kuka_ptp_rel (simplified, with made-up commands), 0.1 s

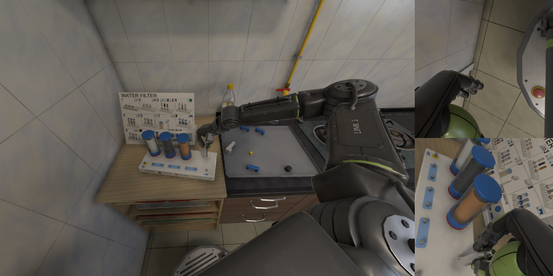R joints 104 56 -122 111 67 -37 37, 493 -209 966, -1 -1 -100, 87 49 -2, 12, tips 15 33 125, 24 57 126, 6 63 126, -10 40 66, -22 39 59. L joints 24 28 -123 58 59 -36 103, 28 257 493, -76 -24 -61, -39 -59 71, 96, tips 15 12 123, 21 -106 124, 4 -106 125, -13 -107 122, -28 -104 102. Torso joints 479. Base. Head -25 45. Camera 96 -35 1450, 64 -30 -71, -42 -91 0

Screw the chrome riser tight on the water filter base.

R: PTP_REL {A1 -2.61, A2 -0.93, A3 3.27, A4 1.73, A5 -6.09, A6 -7.21, A7 12.12}
R: GRIP(10.5)
R: SET_index({index_x 0.0, index_y -2.1, index_z 0.0})
